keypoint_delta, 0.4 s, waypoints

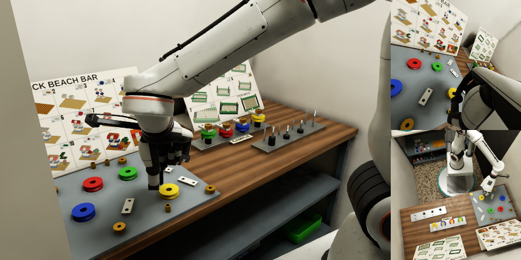R -94 418 623, -2 100 -2, 9 2 100, 7, tips 25 47 154, 25 86 156, 9 64 89, -14 61 79, -31 60 72. Base. Camera 1330, 0 41 91, 100 1 0

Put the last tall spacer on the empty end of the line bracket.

R572484564502500510503500496t501505498i501493497m500500500r500500500l501500500 B500500500
